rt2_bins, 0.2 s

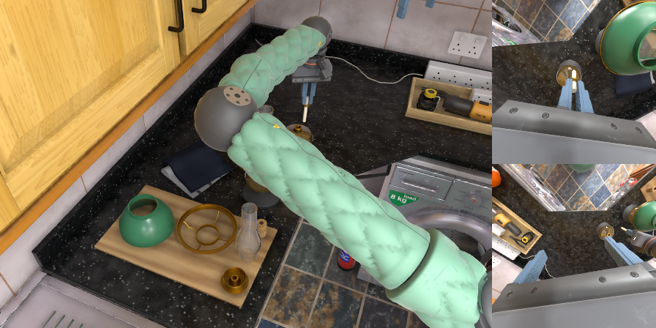R 689 -276 552, 0 0 -100, 0 100 0, 110. L 799 -24 296, -1 0 -100, 50 87 -1, 9. Base. Camera 53 752 1027, 58 -43 -69, -59 -81 1

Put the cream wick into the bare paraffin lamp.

0 128 128 128 128 128 128 0 156 106 115 128 128 128 240 128 128 128
